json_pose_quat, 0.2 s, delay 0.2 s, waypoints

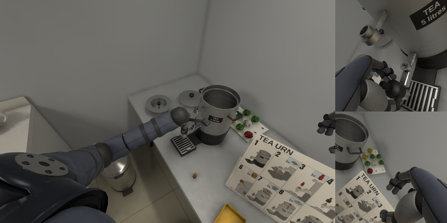R 501 -200 452, 0 0 -100, 98 18 0, 41, tips 15 19 124, 23 75 126, 6 75 126, -10 40 66, -22 39 60. L 573 204 157, 0 -1 -100, -96 -27 0, 37, tips 15 -20 124, 24 -73 126, 7 -72 126, -10 -41 59, -22 -40 53. Base. Camera 120 40 762, 61 35 -71, 50 -87 0
{"right": {"position": [0.501, -0.200, 0.452], "rotation": [0.001, 0.640, 0.768, -0.001], "gripper": 0.041, "thumb": [0.015, 0.019, 0.124], "index": [0.023, 0.075, 0.126], "middle": [0.006, 0.075, 0.126], "ring": [-0.010, 0.040, 0.066], "little": [-0.022, 0.039, 0.060]}, "left": {"position": [0.573, 0.204, 0.157], "rotation": [0.004, 0.798, -0.603, 0.002], "gripper": 0.037, "thumb": [0.015, -0.020, 0.124], "index": [0.024, -0.073, 0.126], "middle": [0.007, -0.072, 0.126], "ring": [-0.010, -0.041, 0.059], "little": [-0.022, -0.040, 0.053]}, "base": [0.000, 0.000, 0.000]}

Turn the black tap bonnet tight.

{"right": {"position": [0.502, -0.200, 0.452], "rotation": [0.003, 0.636, 0.771, 0.002], "little": [-0.021, 0.039, 0.060]}, "left": {"position": [0.572, 0.203, 0.156], "rotation": [-0.003, 0.951, -0.308, -0.003], "gripper": 0.036, "thumb": [0.015, -0.021, 0.124], "ring": [-0.010, -0.040, 0.064], "little": [-0.021, -0.040, 0.057]}}
